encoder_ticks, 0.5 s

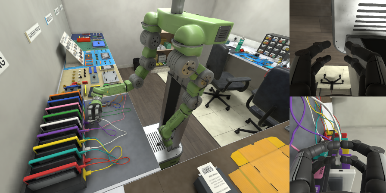R joints -12 4 20 72 109 -81 -59, 533 139 922, 16 99 -3, 1 3 100, 0, tips 18 -2 129, 18 12 130, -18 12 130, -18 -12 130. L joints 0 -57 45 47 164 59 -106, 18 198 463, -27 0 -96, 0 -100 0, 30, tips 18 23 147, 18 -23 147, -18 -23 147, -18 23 147. Torso joints 655. Base. Camera 458 675 1495, -29 -72 -63, -94 35 4
1910,2093,2278,2864,3288,1121,1373,0,18,-2,129,18,12,130,-18,12,130,-18,-12,130,2048,1404,2556,2579,3918,2715,847,30,18,23,147,18,-23,147,-18,-23,147,-18,23,147,655,0,0,2048

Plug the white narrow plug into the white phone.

1922,2195,2235,2757,3373,1054,1329,0,18,13,117,18,-13,111,-18,-14,111,-18,13,111,2048,1404,2556,2579,3918,2715,847,30,18,23,146,18,-23,147,-18,-23,147,-18,23,147,655,0,0,2048
